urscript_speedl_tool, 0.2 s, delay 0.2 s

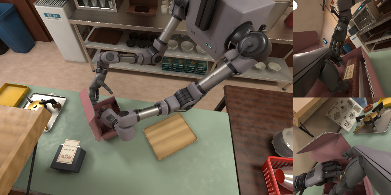R -247 723 484, 47 38 -80, -87 37 -34, 96, tips 15 -12 123, 26 105 125, 5 107 125, -16 106 122, -40 102 103. L -213 809 408, -33 89 31, 64 45 -62, 53, tips 16 -14 122, 24 -82 126, 5 -83 125, -14 -83 122, -35 -82 110. Base. Camera 885, 0 83 56, 100 0 0

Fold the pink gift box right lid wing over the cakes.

speedl(in_tool([-0.094, -0.016, -0.094, -0.08, -0.14, -0.62]), a=5) # right
rq_move(0) # right
set_thumb([0.000, 0.000, 0.000]) # right
set_index([0.001, -0.005, 0.004]) # right
set_middle([0.000, 0.000, 0.000]) # right
set_ring([0.000, 0.000, 0.000]) # right
set_little([0.000, 0.000, 0.000]) # right
speedl(in_tool([0.000, 0.000, 0.000, 0.00, 0.00, 0.00]), a=5) # left
rq_move(99) # left
set_thumb([0.002, 0.001, 0.006]) # left
set_index([0.000, 0.000, 0.000]) # left
set_middle([0.000, 0.000, 0.000]) # left
set_ring([0.000, 0.000, 0.000]) # left
set_little([0.000, 0.000, 0.000]) # left
set_base([0.000, 0.000, 0.00])
